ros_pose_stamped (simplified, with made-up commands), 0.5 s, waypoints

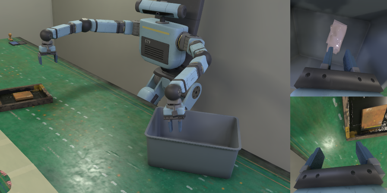R 816 -287 215, 0 0 -100, 98 -18 0, 90. L 717 775 153, 6 26 -96, 58 -80 -18, 32. Camera 1737 1651 896, -62 -67 -40, -74 67 5
right_pose: {position: {x: 0.8160, y: -0.2869, z: 0.2149}, orientation: {x: -0.769, y: -0.640, z: -0.001, w: 0.000}}
right_gripper: {position: 0.0895}
left_pose: {position: {x: 0.7166, y: 0.7755, z: 0.1529}, orientation: {x: -0.946, y: -0.296, z: -0.066, w: 0.117}}
left_gripper: {position: 0.0316}

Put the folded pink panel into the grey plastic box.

right_pose: {position: {x: 0.8166, y: -0.2866, z: 0.2142}, orientation: {x: -0.768, y: -0.640, z: -0.001, w: 0.000}}
left_pose: {position: {x: 0.7163, y: 0.7749, z: 0.2339}, orientation: {x: -0.948, y: -0.304, z: -0.071, w: 0.065}}
